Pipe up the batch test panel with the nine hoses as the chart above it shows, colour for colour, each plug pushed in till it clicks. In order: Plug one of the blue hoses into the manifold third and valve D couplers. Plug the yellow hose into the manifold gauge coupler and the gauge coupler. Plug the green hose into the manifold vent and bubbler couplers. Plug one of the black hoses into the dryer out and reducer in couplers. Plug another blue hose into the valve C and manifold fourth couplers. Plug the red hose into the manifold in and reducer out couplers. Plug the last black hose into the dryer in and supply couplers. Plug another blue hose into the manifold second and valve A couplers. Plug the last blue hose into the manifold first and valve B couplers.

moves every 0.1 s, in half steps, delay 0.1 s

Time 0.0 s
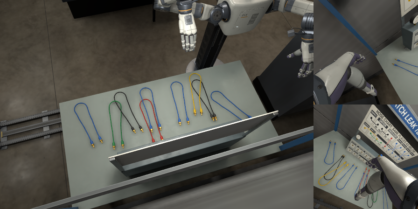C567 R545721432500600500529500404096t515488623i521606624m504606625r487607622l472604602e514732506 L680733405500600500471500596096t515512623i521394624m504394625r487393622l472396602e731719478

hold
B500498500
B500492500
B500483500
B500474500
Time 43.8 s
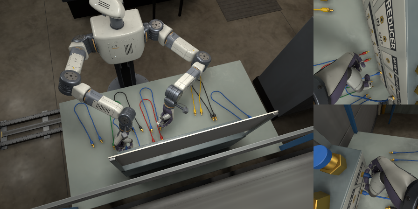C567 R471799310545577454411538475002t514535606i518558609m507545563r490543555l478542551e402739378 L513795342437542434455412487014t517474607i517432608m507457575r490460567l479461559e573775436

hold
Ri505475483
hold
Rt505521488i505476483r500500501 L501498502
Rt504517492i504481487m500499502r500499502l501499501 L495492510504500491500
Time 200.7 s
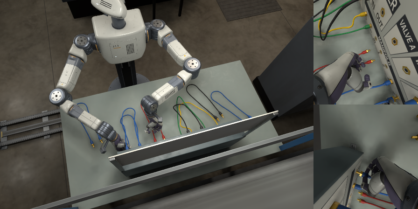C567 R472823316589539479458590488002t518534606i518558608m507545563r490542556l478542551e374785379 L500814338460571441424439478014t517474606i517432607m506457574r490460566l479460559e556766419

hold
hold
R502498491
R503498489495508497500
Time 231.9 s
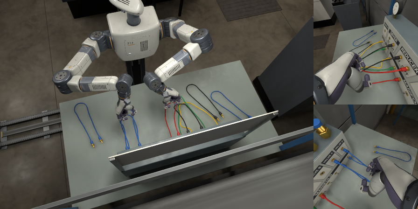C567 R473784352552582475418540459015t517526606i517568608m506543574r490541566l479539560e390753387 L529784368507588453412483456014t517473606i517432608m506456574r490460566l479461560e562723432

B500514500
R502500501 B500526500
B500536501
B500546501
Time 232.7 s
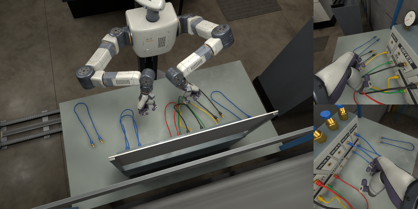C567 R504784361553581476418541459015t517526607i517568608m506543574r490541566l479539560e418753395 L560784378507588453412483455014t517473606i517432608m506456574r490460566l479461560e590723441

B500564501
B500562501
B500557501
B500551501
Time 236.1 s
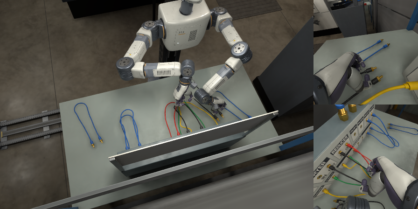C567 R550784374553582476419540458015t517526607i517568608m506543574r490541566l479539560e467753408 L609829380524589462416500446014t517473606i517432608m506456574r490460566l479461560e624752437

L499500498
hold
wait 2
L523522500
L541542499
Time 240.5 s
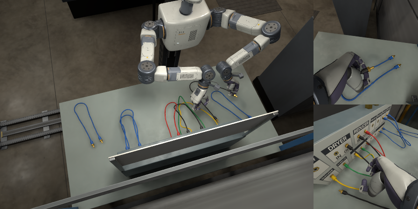C567 R578801375542587473420521444015t517526606i517568608m506543574r490541566l479539560e497752403 L631817404506571430425457449003t518466606i518442608m506455562r490457555l478458550e667742468

R593556504488488516500 L520486534484498511500l500500501
R590558503488488516500
R577566501489488513500
R558574500492490509500e565568515
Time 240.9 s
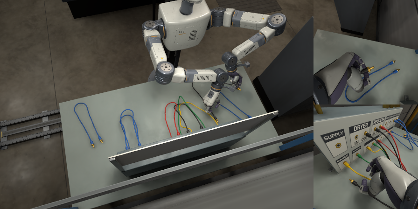C567 R597813376533589469424506435015t517526606i517568608m506543574r490541566l479539560e520757405 L635813412502562422430445454003t518466606i518442608m506455562r490457555l478458551e676743480

R534572501e535584507 L500500500
R509562502498500501500e507580502
R498534501e500548500
R498512499500500500500e500518500 L498498501
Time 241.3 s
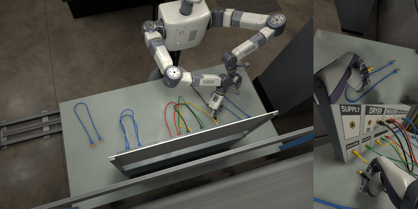C567 R606828376531589467427500432015t517526607i517568608m506543574r490541566l479539560e529772408 L635813412502563422430445454003t518466606i518442608m506455562r490457555l478458551e676743480

hold
hold
hold
hold
hold
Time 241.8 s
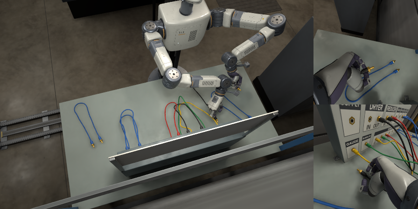C567 R606829375531589467427500432015t517526607i517568608m506543574r490541566l479539560e529774408 L635813412502563422430445454003t518466606i518442608m506455562r490457555l478458551e676743480

R498500499
hold
R499502498
hold
hold
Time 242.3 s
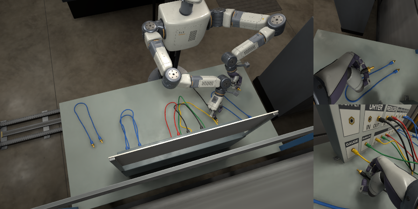C567 R605829375531589467427500432014t517526607i517568607m506543574r490541566l479539560e528774407 L635813412502563422430445454003t518466606i518442608m506455562r490457555l478458551e676743480

R500504494500514500500
R501510489500528500500 Li502512493l501500500
R502514485500532500500
R502516485500532500500
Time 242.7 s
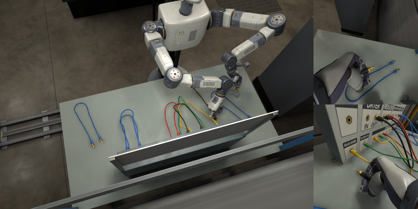C567 R605830374527589464420500440014t517526607i517568607m506543574r490541566l479539560e532775409 L635813412502563422430445454003t518466606i518442608m506455562r490457555l478458551e676743480

R501522487500526500500
R500528492500520500500
R501530496
R501526498500504500500i500499501
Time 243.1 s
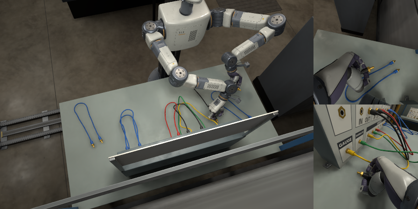C567 R605835371520589460410500456014t517526607i517568607m506543574r490541566l479539560e539779413 L635813412502563422430445454003t518466606i518442608m506455562r490457555l478458551e676743480

R500516500
hold
hold
hold
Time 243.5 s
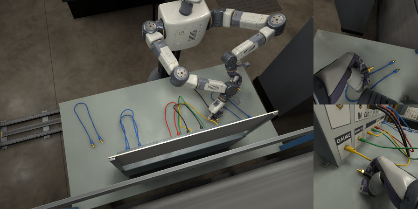C567 R605838371519589459409500458014t517526607i517567608m506543573r490541566l479539560e540781414 L635813412502563422430445454003t518466606i518442608m506455562r490457555l478458551e676743480

Rt500505500i500494500
hold
Ri501494500
Ri501494500
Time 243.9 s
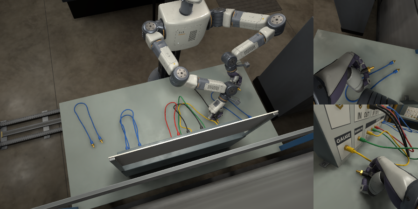C567 R605838371519589459409500458009t517529607i518563608m506543574r490541566l479539560e540781414 L635813412502563422430445454003t518466606i518442608m506455562r490457555l478458551e676743480

Rt500502500i501494500
Rt500502500i501494500 Lt500492496i503512492
Rt500502499i501496498l500500499
Rt501512494i502487492m500500498r500500497l500500498
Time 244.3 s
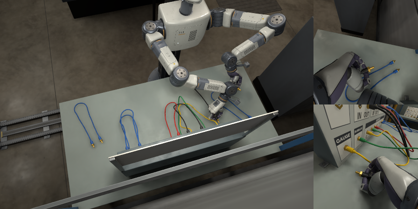C567 R605838371519589459409500458005t518531607i518558609m506543574r490541566l479539560e540781414 L635813412502563422430445454003t517466606i519442608m506455562r490457555l478458551e676743480

Rt502521488i504480486m500500497l500500497
R502504499t503523487i505479485m500500497 Li496510494
Rm500500497r500500497l501500497
Ri505479486m500500497
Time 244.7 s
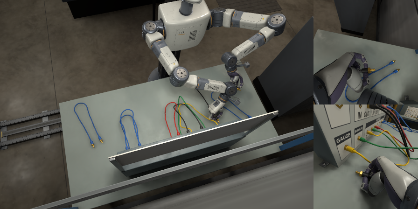C567 R605838371519589459409500458002t518533606i519557607m506543571r490541563l479540557e540781414 L635813412502563422430445454002t515466606i523442608m506455562r490457555l478458551e676743480

Rm500500497r500500497l501501498 Lt503492496
Rm500500497r500500497l500500498
hold
Rm500500497r499500497l500500498
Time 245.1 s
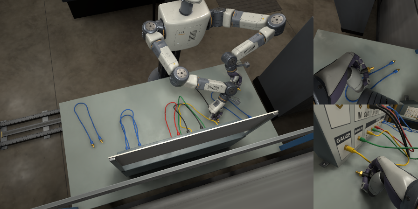C567 R605838371519589459409500458002t518534606i518557608m506543568r491541560l479540555e540781414 L635813412502563422430445454003t517466606i518442608m506455562r490457555l478458551e676743480

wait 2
Ri505478485m500501498r500501498l500501498
hold
R498478499
R494438495m500501499r500502499l500501500
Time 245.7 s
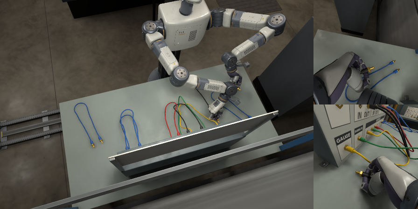C567 R605838371519589459409500458002t518534606i518557608m506544564r490541556l478541551e540781414 L635813412502563422430445454003t517466606i518442608m506455562r490457555l478458551e676743480

R481414485504504499500
R462414478510508497500
R447418469514510498500 L494486479502506506500
R444422466516512497500t502518490i504481488m500500499l500500499 L483464442502518514500e497484503
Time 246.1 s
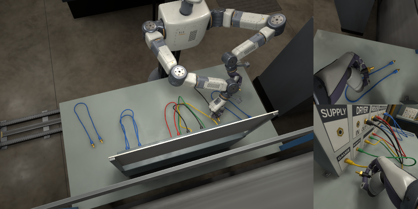C567 R601823368519590461408502461003t518534606i518557608m506545563r490543556l478542551e535773411 L635813412502563422430445454003t517466606i518442608m506455562r490457555l478458551e676743480

R444424464516512497500t501515492i503484491e460442484 L479448419504526520500t502490495i503512493
R444426466516512497500t501510495i502488494e460428491 L478444415504528522500
R448430465514512498500e471420500 L478444417502528522500t502488494i501514491
R453436461514510498500e480436504 L478444417502530520500t503486493i498515490
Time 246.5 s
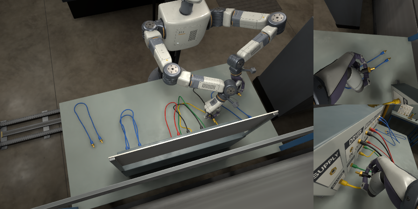C567 R590809362518594469406507468003t518534606i519558609m506545562r490543556l478542550e526760407 L631805399485564425431439462003t517466606i522442608m506455562r490457555l478458551e675740480

R471458458510506499500e500466506 L479448419502528520500t504484491i497517488
R492488457m500500501 L479450419502528520500t505482490i501519487
R504506470 L482458430501524518500t504479488i504521486
R504506486t501512494i503486492 L487468448499518513500
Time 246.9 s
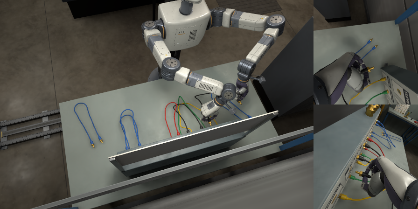C567 R582798353517596476404511475003t518533606i518558609m506545562r490543556l478542550e526751408 L624792379457560433435428476002t517466606i519442607m506455562r490457555l478458551e671741474

R501500498t501511495i503487493 L491478469500510508500
Li504520485
Lt503484491i503517489
Ri502487492 Lt503488494i502513492m500499499r500499499l500500499
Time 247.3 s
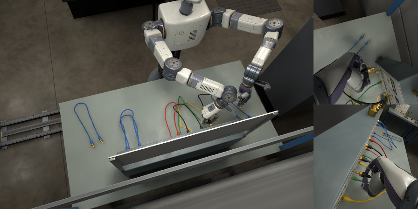C567 R583799351517596476404511475003t518533606i519558609m506545563r490543556l478542550e527752409 L622787372447558437439423481002t517466606i519442608m506455562r490457555l478458551e669741470

Lt503492496i502510494m500500499
hold
Lm500500501r500500501
hold
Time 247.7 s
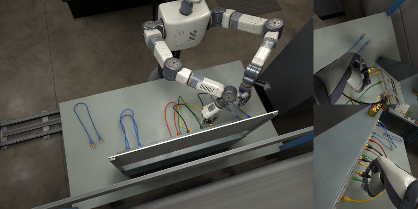C567 R583799351517596476404511475003t517533607i518558609m506545563r490543556l478542550e527752409 L622787372448558437439423481003t518466606i520442608m507455561r490456555l478458550e669742470

hold
hold
L499500498
hold
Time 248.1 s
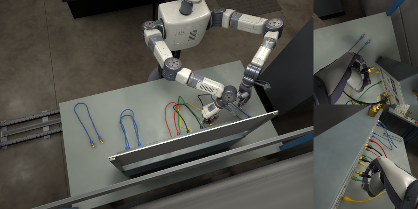C567 R583799351517596476404511475003t517533607i518558609m506545563r490543556l478542550e527752409 L622787372448558437439423481003t518466606i521442608m506454562r490456556l478458550e669741470

hold
hold
hold
hold
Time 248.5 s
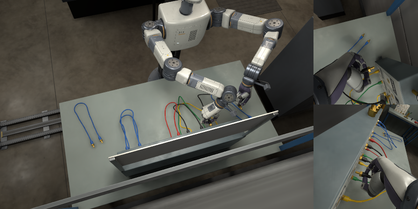C567 R583799351517596476404511475003t517533607i518558609m506545563r490543556l478542550e527752409 L622787372448558437439423481003t518466606i521442608m506454562r490456556l478458550e669741470

hold
R500500500498502499500
R502502499489504497500
R502502499482504495500
R502502499478504496500
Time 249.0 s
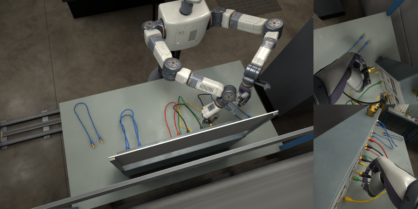C567 R583799351518594471404511476003t517533607i518558609m506545563r490543556l478542550e527752408 L622787372448558437439423481003t518466606i521442608m506454562r490456556l478458550e669742470

R501500498480506495500
R502500493487504498500
R503500489
R503502489
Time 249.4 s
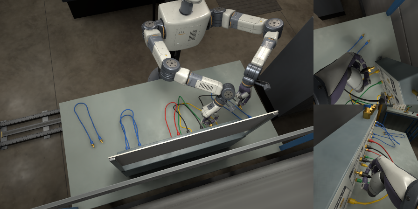C567 R584799349519589459403510478003t517533607i518558609m506545563r490543556l478542550e524752408 L622787372448558437439423481003t518466606i521442608m506454562r490456556l478458550e669742470

R503500489
R504500491
Rt502513494i503485491l501500501
R502500493t503515492i504483489
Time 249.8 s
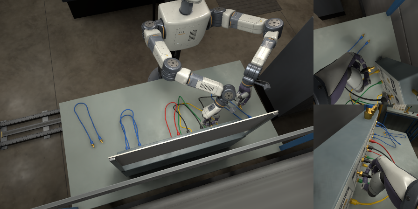C567 R584799348519589459403510477003t517533606i518558609m506545563r490543556l478542550e526752408 L621787372448558437439423481003t518466606i521442608m506454562r490456556l478458550e669742470

Rt503517490i504481487
Rt503519489i505480486
Rt503521488i505478484
R500500494498500499500t503522487i505477483
